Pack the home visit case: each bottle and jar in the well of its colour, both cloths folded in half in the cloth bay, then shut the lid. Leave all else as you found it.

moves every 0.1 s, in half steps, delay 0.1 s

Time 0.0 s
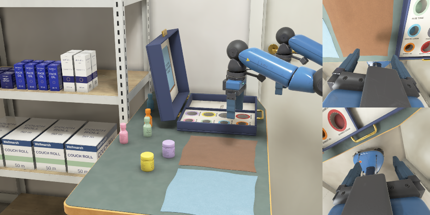C519 R628632671500600500543500590094e697598640 L568632605500600500543500590094e631590560

hold
B502498500
B506494500
B512488500
R499502504 B517483500
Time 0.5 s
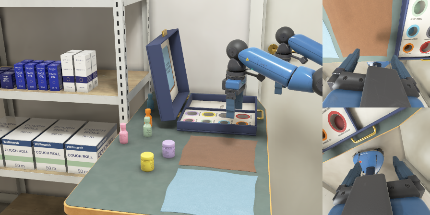C519 R627631673500600500543500590094e697598641 L567632606500600500544500590094e631590561

B522478500
B527473500
B530470500
B532468500
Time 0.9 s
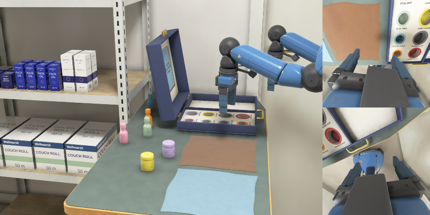C519 R622632688500600500543500590094e692598654 L562632621500600500544500590094e626590574

B532468501
B533468501
B532469500
B530470500
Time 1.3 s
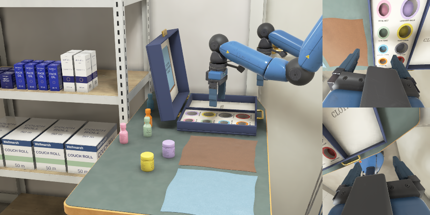C519 R615632707500600500543500590094e685598673 L555632641500600500543500590094e620590593

B527473500
B523477500
B518481500
B513486500
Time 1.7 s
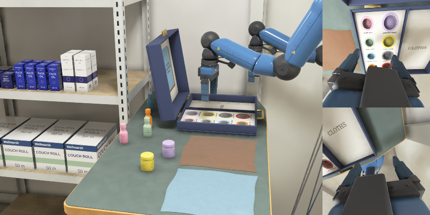C519 R610632723500600500543500590094e679598690 L549632657500600500543500590094e614590609

B508492500
hold
hold
hold
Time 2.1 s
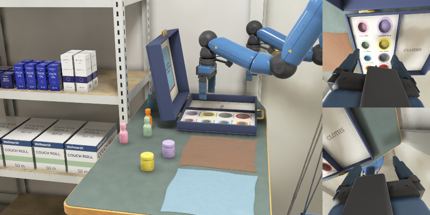C519 R608632727500600500543500590094e678598695 L548632660500600500543500590094e612590615

L502498498
hold
hold
R495500503500498502464 L497500497500500502474
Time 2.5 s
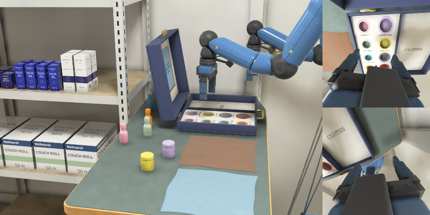C519 R609632726500600500543500590094e678598695 L548632660500600500543500590094e612590614

R489496504501498504500 L495498487500498502500
R481494506501496506500 L490494473501496504500
R471492508502494508500 L484494463502496508500
R460490515503492512500 L480494453502496510500
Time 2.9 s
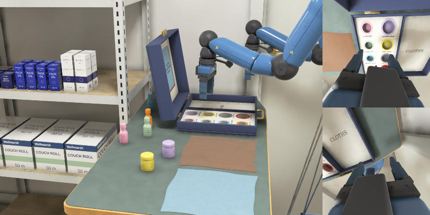C519 R605631728497600501541501591070e676598696 L546631656497600501542500591068e613590613

R453490518503490514500 L474490446502494510500
R447490520503490516500 L471490443504492511500
R445488520503490516500 L470490439504492511500
R445486520503488516500 L472490435503494512500
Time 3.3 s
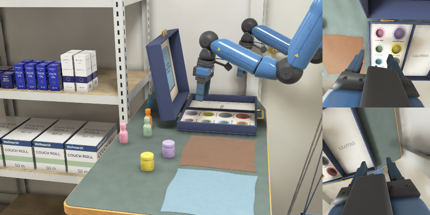C519 R594629732486599502534503594058e672597698 L540629644489599503537501593068e615593607

R445486520504488518500 L469488433503494514500
R443486520504488518500 L469488433503492514500
R443486520502488518500 L470488435503492514500
R443486522502488518500 L470488435503492514500
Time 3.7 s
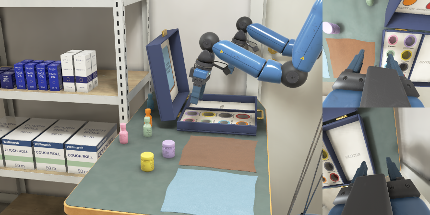C519 R582626737473596503524504597058e666595701 L533627629479598505532502595068e617594602

R443486522504490518500 L471490433503492512500
R443486520504490518500 L469488433503492512500
R445486518504488518500 L470488435503492514500
R445486520504488518500 L470488435503492514500
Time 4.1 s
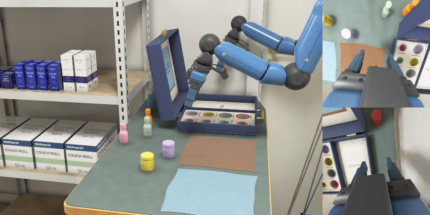C519 R569623742461592502516504599058e661592705 L526624614469595507526502597068e618595597

R445486520503488516500 L469488433503492514500
R445484520503488516500 L469488433503492514500
R445486520504490518500 L472488436503492512500
R449486519503490516500 L473488440503492512500
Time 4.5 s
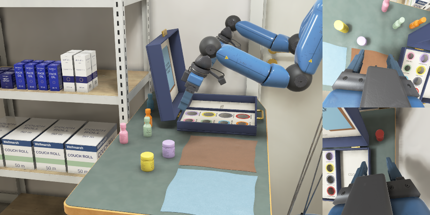C519 R556620747449586500506503600058e655589709 L519622599460591507520501598068e618595593

R454486516503490514500 L474490444503494512500
R462490512503492514500 L479490451502496510500
R468492511503494512500 L483492461502496508500
R477492509502496508500 L488494474501496506500
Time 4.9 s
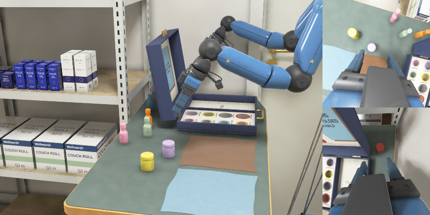C519 R546618750441581499498501600058e650586712 L513619588452588507516500599068e617595589

R487494505 L495496485
R496500501500498502500 L498498492
L500500498
hold
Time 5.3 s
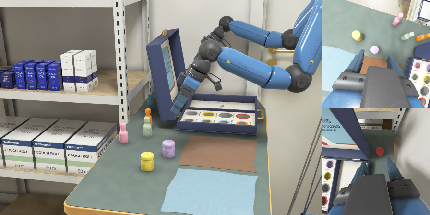C519 R544617751438579498496500600058e648584713 L512619585451587507514500599068e616594588

R500498500
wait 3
R502498498 L502498498
hold
hold
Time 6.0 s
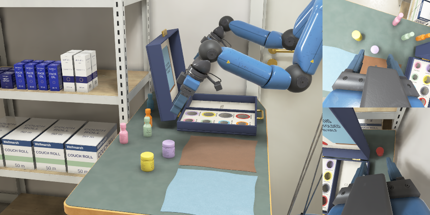C519 R544617751438579498496500600058e648584713 L512619584451587507514500599068e616594588

hold
R500504500 L500504500
R500516500e498514500 L500516500e502516500
R500532500e498532500 L500532500e502534500
R500544500e500542500 L500544500e502542500
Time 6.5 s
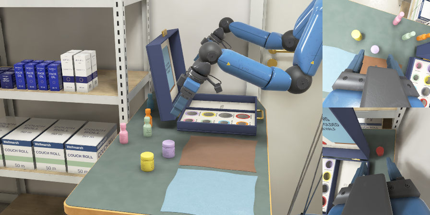C519 R544620751438579498496500600058e649586713 L512622584451587507514500599068e616596588

R500548500e500542500 L500548500e504542501
R500546500e500540500 L500546500e502542502
R502540500e500540500 L500540500e500540500
R502536500e500538500 L500536500e500540500
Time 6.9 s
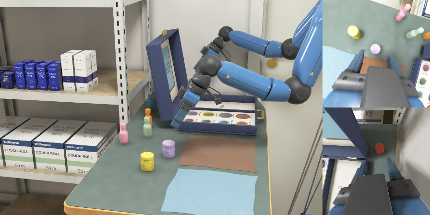C519 R544630751438579498496500600058e649595713 L512632584451587507514500599068e617605588

R500536500e498538500 L502536500e500540500
R500532500e498538502 L502530500e498540500
R500518500e498530502 L500518500e498532500
hold
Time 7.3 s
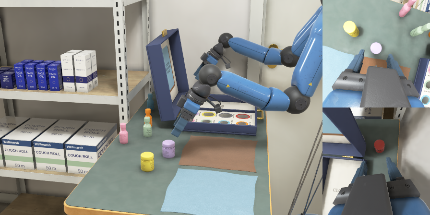C519 R544638751438579498496500600058e649604713 L512640584451587507514500599068e617614588

hold
hold
hold
hold
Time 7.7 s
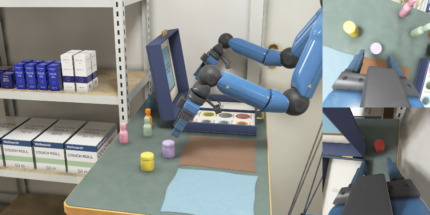C519 R544638751438579498496500600058e648605713 L512640584451587507514500599068e616615588

L496508501
L492514502
L490520502
L488528501
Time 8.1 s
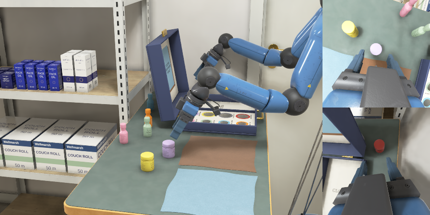C519 R544638751438579498496500600058e648605713 L511642585451587507514500599068e616615588

L484530501
L484530503
L484530503500498502500
L486528501
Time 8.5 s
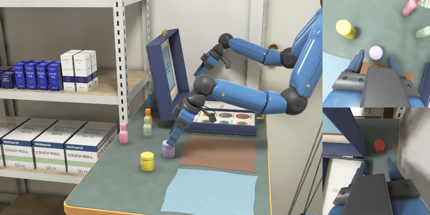C519 R544638751438579498496500600058e648605713 L508649585451587507514500599068e614615588

L490522500500500500500
L492516502
L496508501
hold
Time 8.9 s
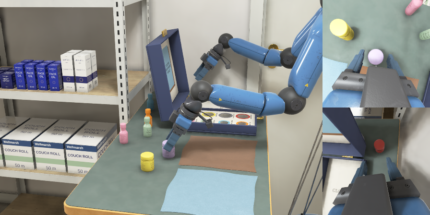C519 R544638751438579498496500600058e648605713 L505654586451587507514500599068e613614588

hold
hold
L500500500500500500497
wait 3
L502498500500500500497
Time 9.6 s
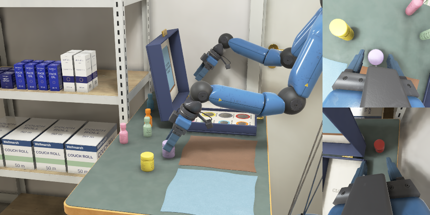C519 R544638751438579498496500600058e648605713 L505654586451587507514500599066e613614589

hold
L500500500500500500497
hold
L500500500500500500497
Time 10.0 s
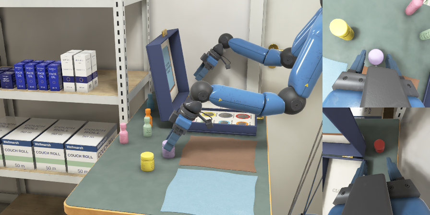C519 R544638751438579498496500600058e648605713 L505654586451587507514500599060e613614588

hold
L500500500500500500497
hold
L500498500500500500497
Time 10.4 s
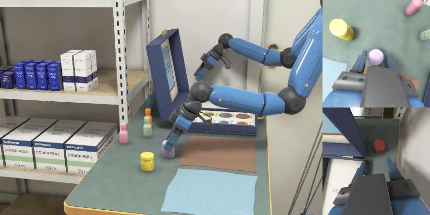C519 R544638751438579498496500600058e648605713 L505654586451587507514500599054e613614589

hold
L502500500500500500497
L502500500
L500500500500500500497
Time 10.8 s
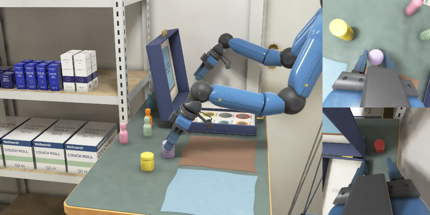C519 R544638751438579498496500600058e648605713 L505654586451587507514500599048e613614589

L500498500
L500498500500500500497
hold
L500500500500500500497
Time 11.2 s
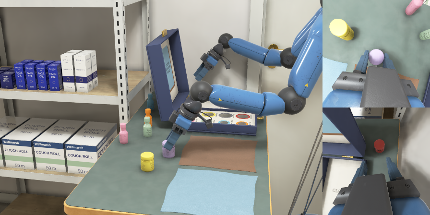C519 R544638751438579498496500600058e648605713 L505654586451587507514500599043e613614588

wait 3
L500494500
L500486500
L500474500
L502462500
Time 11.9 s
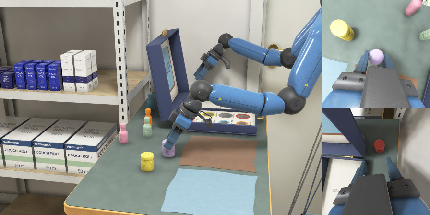C519 R544638751438579498496500600058e648605713 L505652586451587507514500599043e613614588

L502450500
L501444504
L505446513
L510454527500502500500
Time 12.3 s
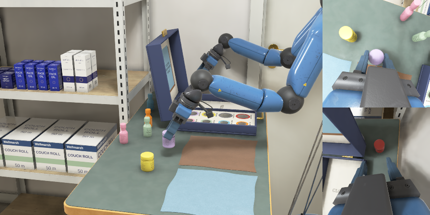C519 R544638751438579498496500600058e648605713 L505642586451587507514500599043e611614588

L516470546500506500500
L522484563500510500500
L526492572500512502500
L527496576502510502500
